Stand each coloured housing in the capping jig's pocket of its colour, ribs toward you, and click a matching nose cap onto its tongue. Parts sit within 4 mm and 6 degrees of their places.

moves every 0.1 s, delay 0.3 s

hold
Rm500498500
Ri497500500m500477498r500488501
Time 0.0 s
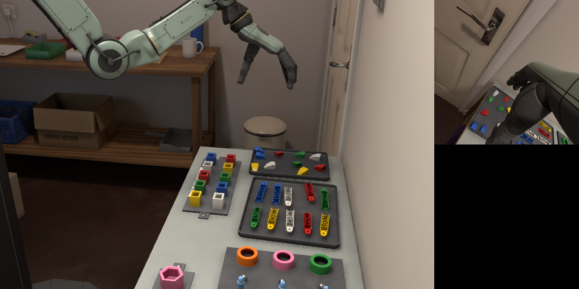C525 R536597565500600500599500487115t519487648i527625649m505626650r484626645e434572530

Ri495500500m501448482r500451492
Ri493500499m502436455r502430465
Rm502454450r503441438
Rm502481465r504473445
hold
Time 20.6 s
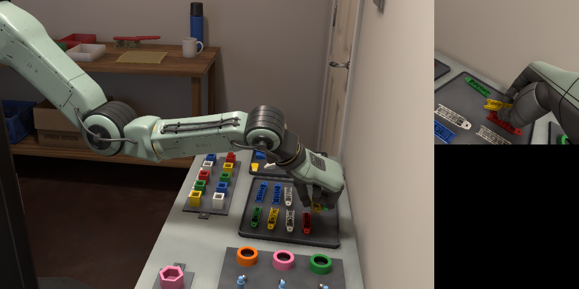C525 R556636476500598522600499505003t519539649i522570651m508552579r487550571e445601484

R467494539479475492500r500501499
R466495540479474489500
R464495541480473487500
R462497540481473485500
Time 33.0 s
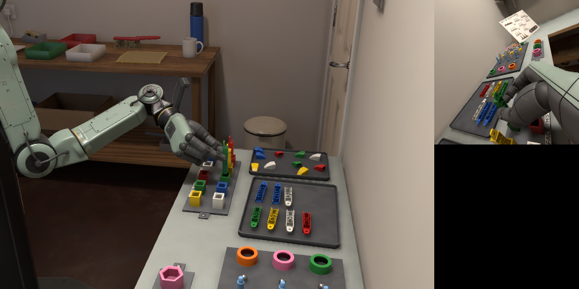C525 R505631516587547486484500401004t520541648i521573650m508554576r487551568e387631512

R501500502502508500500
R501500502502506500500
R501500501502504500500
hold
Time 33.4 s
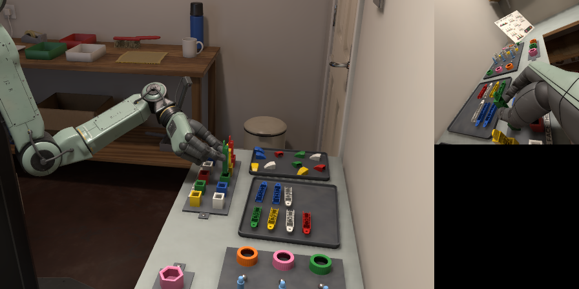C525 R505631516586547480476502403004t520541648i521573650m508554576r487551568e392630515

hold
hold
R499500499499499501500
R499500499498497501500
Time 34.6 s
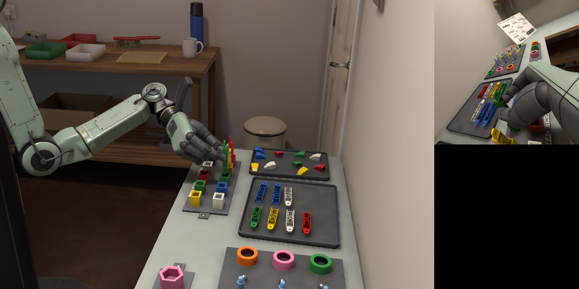C525 R505631516586548483482498402004t520541648i521573650m508554576r487551568e389630513

R499503500
R499506500
R500507500
R500508500
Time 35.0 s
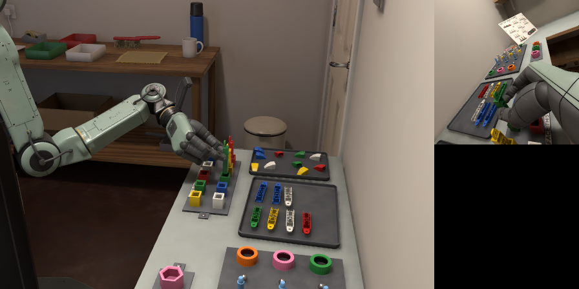C525 R505631516586548483482498402004t520541648i521573650m508554576r487551568e389630513

R500510500
R500511500
R500512500
R500511500
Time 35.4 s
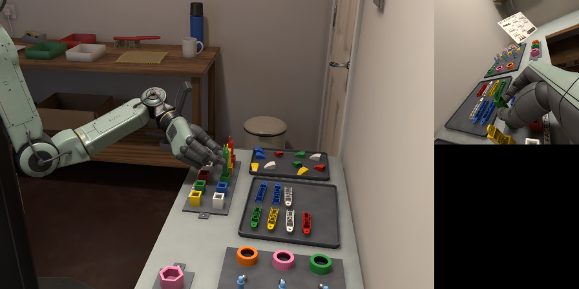C525 R505635516586548483482498402004t520541648i521573650m508554576r487551568e388631512

R500507500
hold
hold
R500500500501501501500t500505499i501495499
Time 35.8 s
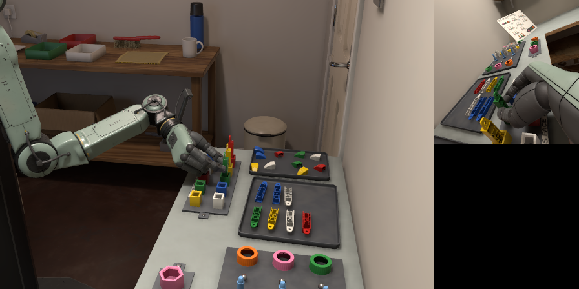C525 R506640516586548483482498402004t520541648i521573650m508554576r487551568e387631512

R500500500501501502500t500502500i500498500
R500500500500500502500t500499500i500501500
R500500500
Rt500499500
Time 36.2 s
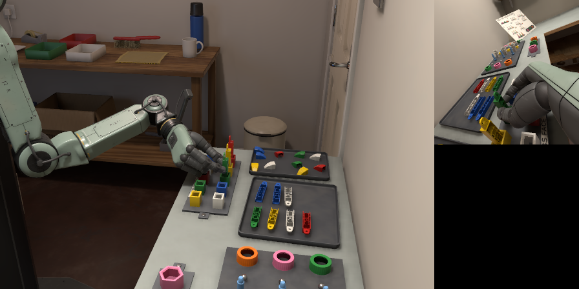C525 R505640516585549483481498402004t520540648i521573650m508554576r487551568e388631512

Rt500499500i500501500
R500498500t500499500
R499496500
R493494501500499499500t500498500m500500502r500499502
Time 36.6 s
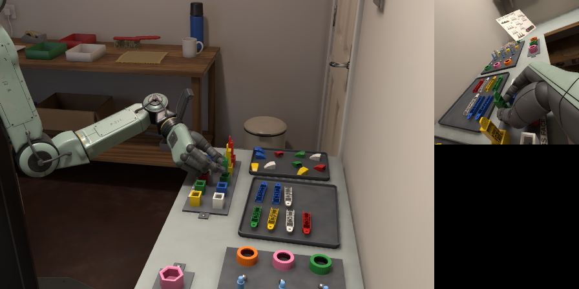C525 R505640516585550483481498402006t520539648i521575650m508554576r487551568e388631512

R488490501500497499500t500498500i500501500m500499506r500499506
R491479498501490502500t499498500i499501500m500499505r500497508
R498467494501482506500i499501500m500499508r500498508
R504465491500478507500t500499500m500500505r500499506
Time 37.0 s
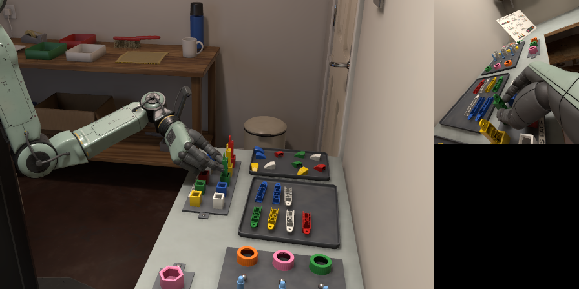C525 R503637516586549485484498401008t520537648i521576650m508553578r487550570e385631511

R509469490499478507500i500501500m499501505
R512472489499478507500m499500503r500500502
R514476489498478507500m500500503
R518486487497478506500
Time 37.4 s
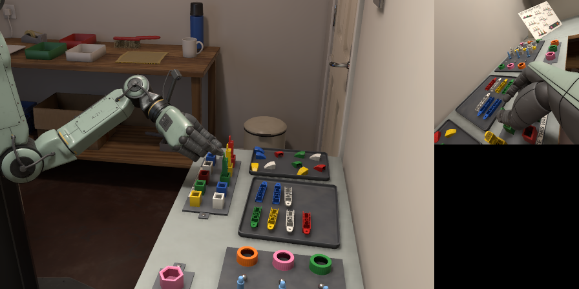C525 R504623514581558511515498401010t520536648i521577650m508553586r487548579e380632507

R522496486497478506500m500500502
R524501485497478506500
R528508483496478506500
R532516481495477506500
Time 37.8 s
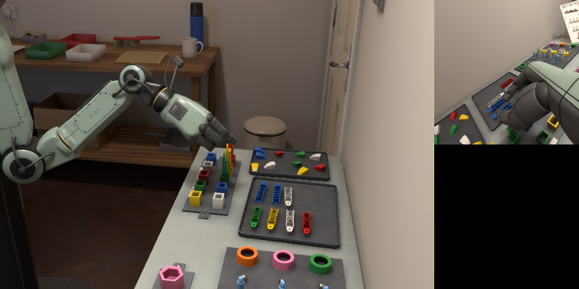C525 R511617510566567534547498412010t520536648i521577650m508552589r487548580e386631506

R534521480495476507500
R534522481494476506500
R533521482494477505500
R532520483494478504500
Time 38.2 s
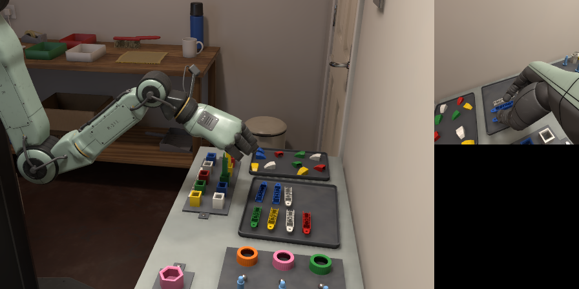C525 R524622503544575549576499435010t520536648i521577650m508552589r487548580e401628501

R531520484493479504500
R529520485493481503500
R527519487494482502500
R523519488495485502500
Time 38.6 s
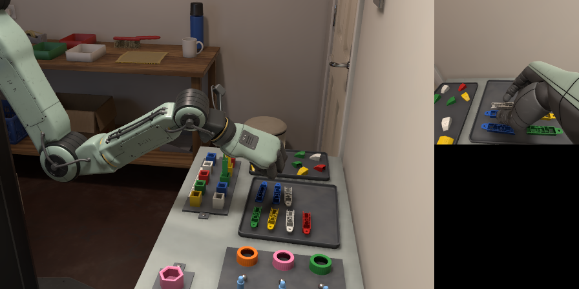C525 R537631496520582553594499465010t520536648i521577650m508552589r487548580e419621492

R516519492497491501500
R508517496498497501500
R503511499
hold
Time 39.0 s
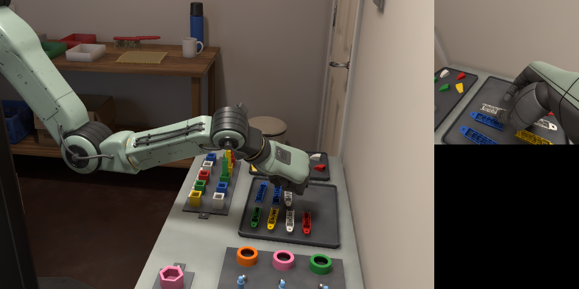C525 R546639490507586550599499487010t520536648i521577650m508552589r487548580e432612486

hold
R502505506502500500500
R505509511505500499500
R506511511505500499500
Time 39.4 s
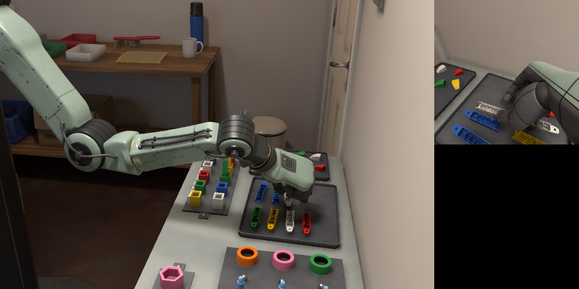C525 R547642490506587549599500487010t520536648i521577650m508552589r487548580e433612486

R504510509504501500500
R499505506
R493502503
R491500502
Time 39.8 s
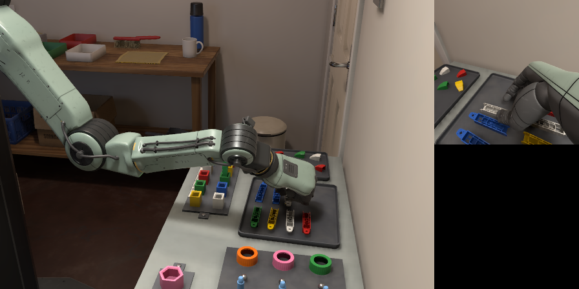C525 R549646495507583555599500487010t520536648i521577650m508552589r487548580e433612487

R492500501
R499501500
R505502499
R505504499
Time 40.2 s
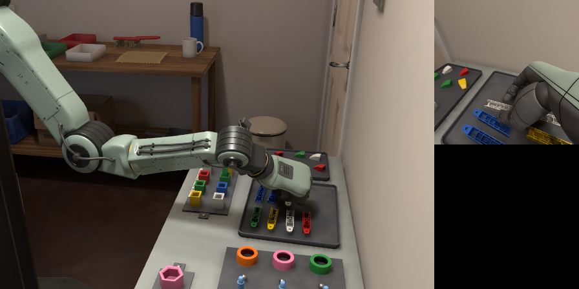C525 R546646496507583555599500487010t520536648i521577650m508552589r487548580e430614488

R503506500t500501500i500499500
R501505500t500504500i500496500
hold
Rt499504500i500496500
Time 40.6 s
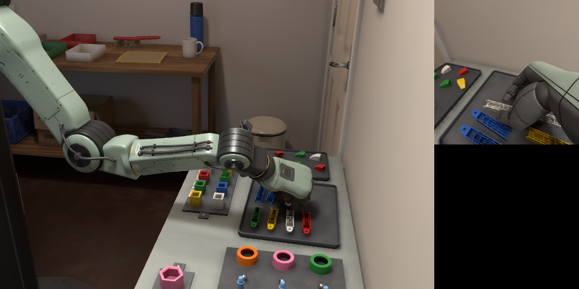C525 R548648495507583555599501487010t520536648i521577650m508552589r487548580e431613487

R500501500t499504500i500496500
Rt499499500i500498500
Rt500505498i501494498m500500499r500500499
R500500500t500512496i502488496m500500496r500500497
